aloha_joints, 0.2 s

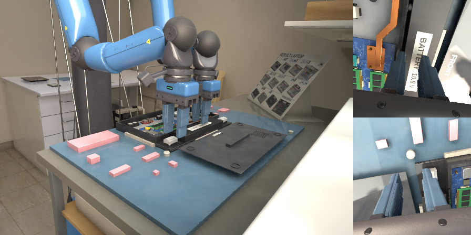R joints -8 15 92 0 -108 -83, 522 -154 74, 0 0 -100, -100 -1 0, 32. L joints -26 15 91 0 -105 -63, 478 17 58, 0 0 -100, 100 2 0, 22. Torso joints 751. Base. Camera 879 -573 277, -62 73 -30, 75 66 5
[-0.461, 0.254, 1.585, 0.002, -1.836, -1.093, 0.23, -0.138, 0.270, 1.614, 0.003, -1.884, -1.444, 0.34, 0.751, 0.000, 0.000, 0.000]

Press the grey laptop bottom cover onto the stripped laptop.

[-0.395, 0.136, 1.752, 0.002, -1.885, -1.159, 0.32, -0.139, 0.269, 1.615, 0.003, -1.885, -1.443, 0.34, 0.751, 0.000, 0.000, 0.000]
